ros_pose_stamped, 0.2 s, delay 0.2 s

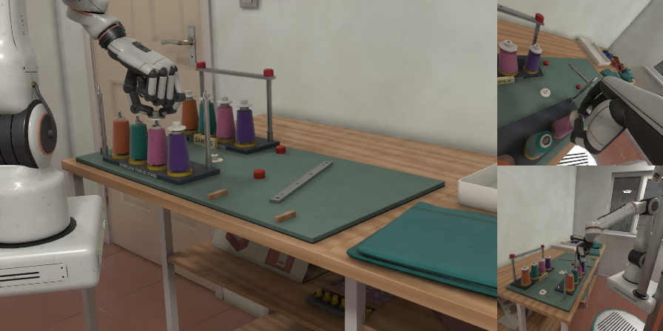R 312 360 148, 2 0 -100, 91 -41 2, 3, tips 25 47 154, 26 79 156, 9 64 89, -14 61 79, -31 59 72. Base. Camera 281 -1173 466, 15 95 -28, 99 -17 -3
pose: {position: {x: 0.3123, y: 0.3595, z: 0.1479}, orientation: {x: 0.839, y: 0.543, z: 0.006, w: 0.006}}
gripper: {position: 0.0031}
thumb: {thumb_x: 0.0249, thumb_y: 0.0473, thumb_z: 0.1542}
index: {index_x: 0.0265, index_y: 0.0793, index_z: 0.1563}
middle: {middle_x: 0.0090, middle_y: 0.0640, middle_z: 0.0894}
ring: {ring_x: -0.0142, ring_y: 0.0611, ring_z: 0.0794}
little: {little_x: -0.0311, little_y: 0.0590, little_z: 0.0724}
base: {forward: 0.0000, left: 0.0000, turn_left: 0.000}

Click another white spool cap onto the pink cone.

pose: {position: {x: 0.3123, y: 0.3602, z: 0.1382}, orientation: {x: 0.839, y: 0.543, z: 0.006, w: 0.006}}
gripper: {position: 0.0000}
thumb: {thumb_x: 0.0256, thumb_y: 0.0571, thumb_z: 0.1504}
index: {index_x: 0.0281, index_y: 0.0694, index_z: 0.1512}
middle: {middle_x: 0.0090, middle_y: 0.0634, middle_z: 0.0897}
ring: {ring_x: -0.0144, ring_y: 0.0615, ring_z: 0.0789}
little: {little_x: -0.0301, little_y: 0.0581, little_z: 0.0730}
